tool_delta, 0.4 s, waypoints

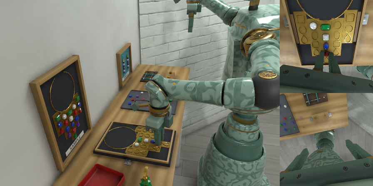R 260 257 1152, 0 100 0, 25 0 97, 110. L 51 524 584, 1 100 -1, 50 0 87, 14. Base. Camera 558, -2 49 87, 100 4 0

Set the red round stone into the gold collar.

R501500500 L500500502500500500515 B500500500
